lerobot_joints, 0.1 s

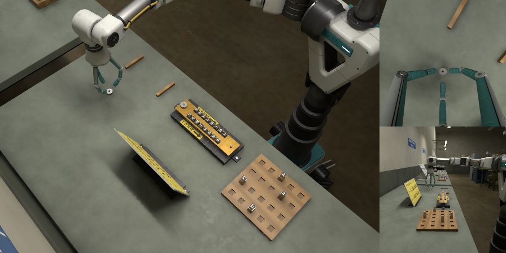R joints 97 52 -92 72 91 -91 -81, 675 -461 46, 0 0 -100, -19 98 0, 39, tips 0 -26 199, 23 13 199, -22 13 199. Torso joints 311. Base. Camera 878 383 1090, -29 -43 -85, -83 56 0
{"j1.pos": 97.3, "j2.pos": 51.8, "j3.pos": -92.2, "j4.pos": 71.9, "j5.pos": 91.5, "j6.pos": -91.0, "j7.pos": -80.9, "grip.pos": 22, "thumb_x.pos": 0.0, "thumb_y.pos": -26.1, "thumb_z.pos": 199.3, "index_x.pos": 22.6, "index_y.pos": 13.3, "index_z.pos": 199.5, "middle_x.pos": -22.4, "middle_y.pos": 12.9, "middle_z.pos": 199.3, "t1.pos": 310.6, "forward.pos": 0.0, "left.pos": 0.0, "turn_left.pos": 0.0}

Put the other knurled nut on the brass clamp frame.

{"j1.pos": 95.6, "j2.pos": 51.7, "j3.pos": -92.3, "j4.pos": 71.7, "j5.pos": 91.0, "j6.pos": -89.4, "j7.pos": -81.0, "grip.pos": 23, "thumb_x.pos": 0.0, "thumb_y.pos": -26.1, "thumb_z.pos": 200.0, "index_x.pos": 22.5, "index_y.pos": 12.7, "index_z.pos": 199.6, "middle_x.pos": -23.3, "middle_y.pos": 13.6, "middle_z.pos": 199.6, "t1.pos": 310.6, "forward.pos": 0.0, "left.pos": 0.1, "turn_left.pos": 0.0}
